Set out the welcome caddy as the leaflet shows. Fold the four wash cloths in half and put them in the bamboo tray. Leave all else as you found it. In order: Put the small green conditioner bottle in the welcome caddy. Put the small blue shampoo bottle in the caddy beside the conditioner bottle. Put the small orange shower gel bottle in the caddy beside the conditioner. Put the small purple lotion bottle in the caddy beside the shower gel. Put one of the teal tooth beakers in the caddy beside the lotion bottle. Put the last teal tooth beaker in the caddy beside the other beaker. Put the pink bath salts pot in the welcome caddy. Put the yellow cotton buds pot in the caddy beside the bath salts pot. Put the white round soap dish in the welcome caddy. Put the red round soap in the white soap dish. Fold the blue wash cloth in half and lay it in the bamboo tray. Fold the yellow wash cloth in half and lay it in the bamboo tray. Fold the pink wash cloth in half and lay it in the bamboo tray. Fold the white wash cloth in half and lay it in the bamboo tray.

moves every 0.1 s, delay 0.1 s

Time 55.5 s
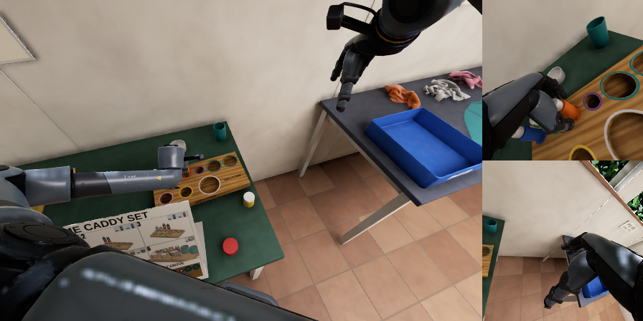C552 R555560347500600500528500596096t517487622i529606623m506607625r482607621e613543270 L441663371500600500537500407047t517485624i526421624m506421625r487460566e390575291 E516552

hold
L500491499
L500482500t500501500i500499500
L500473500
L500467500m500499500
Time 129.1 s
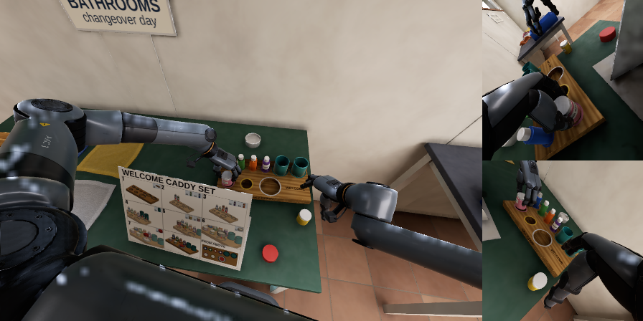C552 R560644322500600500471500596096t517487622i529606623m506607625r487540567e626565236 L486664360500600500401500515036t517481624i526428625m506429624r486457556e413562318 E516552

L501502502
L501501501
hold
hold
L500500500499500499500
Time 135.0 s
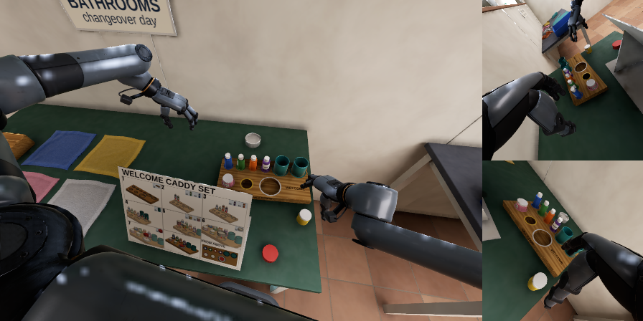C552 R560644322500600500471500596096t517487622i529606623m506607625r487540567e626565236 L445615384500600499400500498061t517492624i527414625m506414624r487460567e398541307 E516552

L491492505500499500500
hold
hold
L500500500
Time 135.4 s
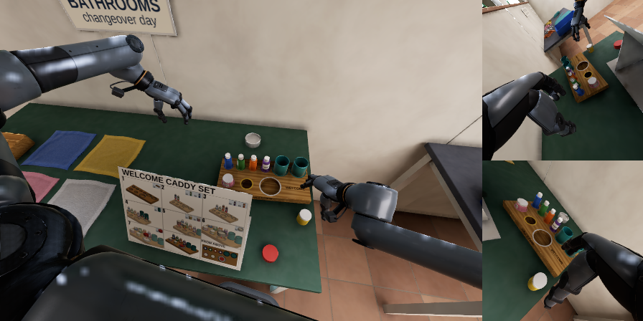C552 R560644322500600500471500596096t517487622i529606623m506607625r487540567e626565236 L441611386500600500400500497061t517492624i527414625m506414624r487460567e398540307 E516552

hold
R500501500
R500505500t500505502i500498501m500498501r500500499
R500511500t500502501m500498500r500499500
R500519499t500504501i500496501m500495500r500500501
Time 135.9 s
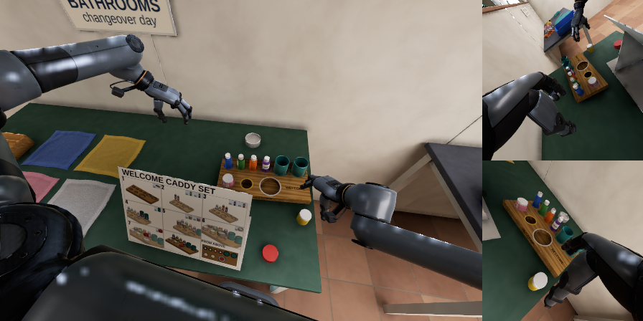C552 R560646322500600500471500596096t517490623i529605624m506606625r487540566e626567236 L441611387500600500400500497061t517492624i527414625m506414624r487460567e398540307 E516552

R500525499t500504501i499494501r500500501
R500527499t500506501i499494500m500496500
R500528499i500495500m500495500
R500528499i500496500
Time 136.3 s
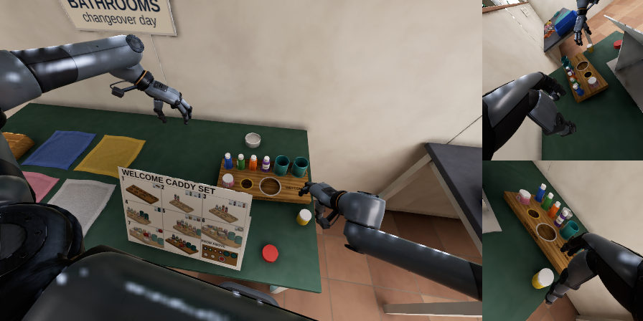C552 R560657321500600500471500596087t517494624i528597625m506600625r487540567e623574236 L441611386500600500400500497061t517492624i527414625m506414624r487460567e398540307 E516552

R499527500t500504500i500495500m500494500
R499527500t500507500i500495500
R500526499i500496500m500495500
R501521499t500505499i500496500m500495500e494511502
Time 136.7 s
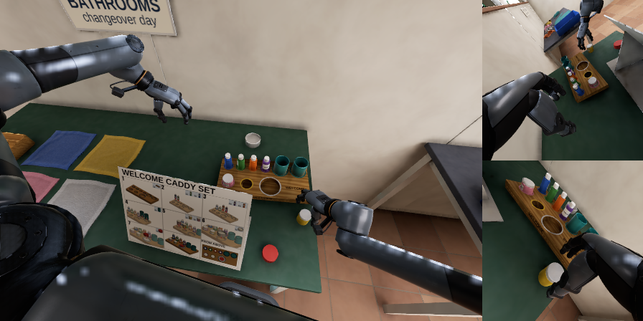C552 R560668321500600500471500596075t517501624i528592625m506595625r487540567e621580236 L441611386500600500400500497061t517492624i527414625m506414624r487460567e398540307 E516552

R500515500m500495500
R500507500m500498500r500500499
Rt500512500i500494500m500494499r500500497
Rt500502500i500499500m500498500r500500499
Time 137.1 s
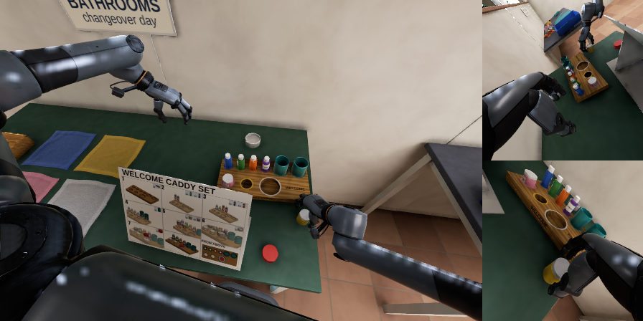C552 R560673321500600500471500596064t517507624i527587625m506589624r487540566e619584236 L441612386500600500400500497061t517492624i527414625m506414624r487460567e398540307 E516552

Rt499498500i500501500r500500501
R500500500t499500500i500498500m500498501
Rt500508500i499491500m500491500
Rt500510500i499488500m500488500
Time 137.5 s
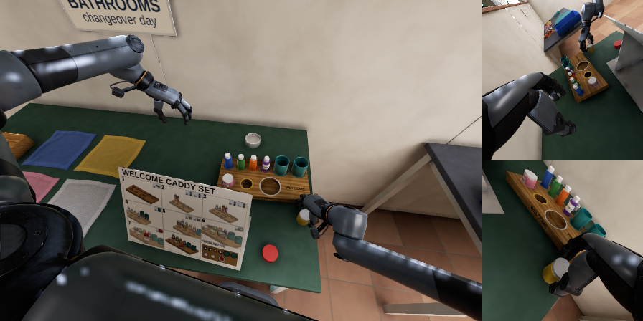C552 R560673321500600500471500596057t517510624i527583625m506584625r487540567e619584237 L441611386500600500400500497061t517492624i527414625m506414624r487460567e398540307 E516552

Rt500510500i499488500m500488500
Rt500510500i500495500m500495500
Ri499494500m500494500
Rt500500499i500498499m500499499
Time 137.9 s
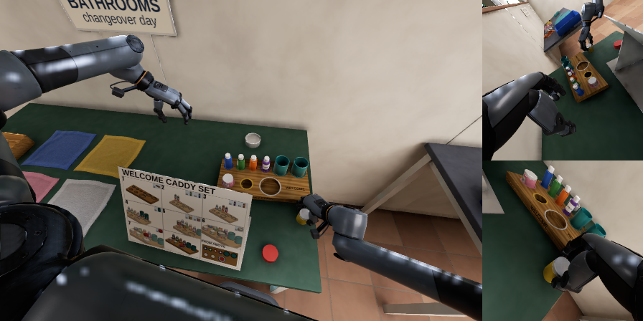C552 R560673321500600500471500596038t516519624i526575625m506574625r487540567e619584237 L441611386500600500400500497061t517492624i527414625m506414624r487460567e398540307 E516552

Rt501503499i500494499m500497499r500500498
Rt501509498i499493499m500496499r500500497
Rt501511498m500496499r500500497
Rt501513498i499492499m500494499r500500497
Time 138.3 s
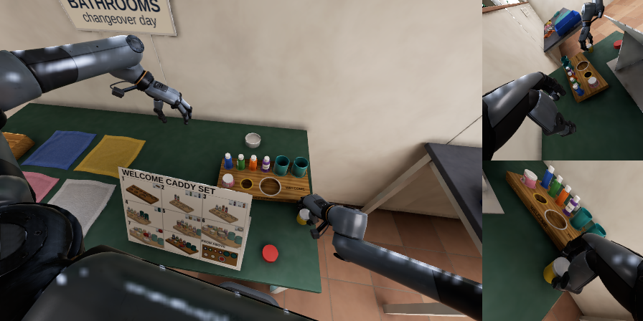C552 R560673321500600500471500596037t516519624i526573625m506572624r487540565e619584236 L441611386500600500400500497061t517492624i527414625m506414624r487460567e398540307 E516552

Rr500500497
Rt501510499m500495499r500500497
Rt501509499i499494499m500496499r500500497
Rm500497499r500500497
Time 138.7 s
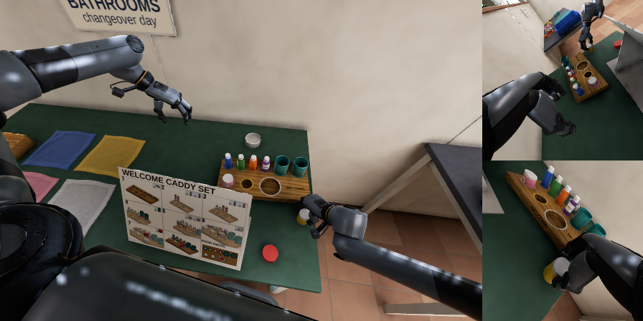C552 R560673321500600500471500596036t516518624i526572625m506571625r487540561e619584237 L441611386500600500400500497061t517492624i527414625m506414624r487460567e398540307 E516552

R500499500
R500495500r500501498
R500490500
R500486500
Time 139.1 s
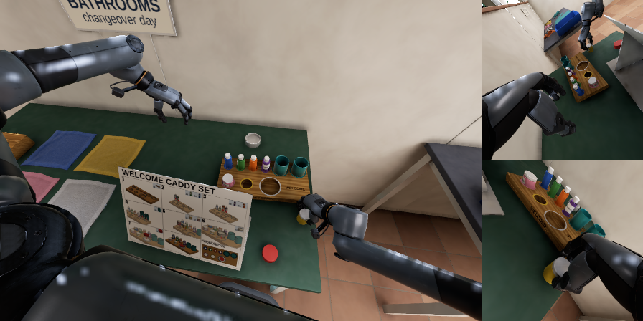C552 R560672321500600500471500596037t516518624i526572625m506571625r487541558e619584237 L441611386500600500400500497061t517492624i527414625m506414624r487460567e398540307 E516552

R500483500t502510499r500501499
R500480500499501499500
R499478501499500499500
R496480504500497500500
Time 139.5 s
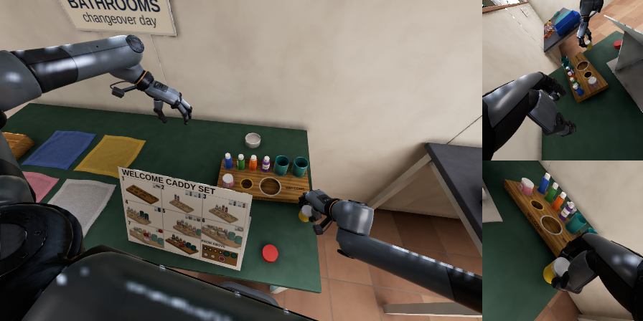C552 R560664321500600500472500596037t517518624i526572625m506571625r487542557e621580237 L441611386500600500400500497061t517492624i527414625m506414624r487460567e398540307 E516552

R493483507500495500500
R488488512500491500500
R485493517500488500500
R483497519500487500500
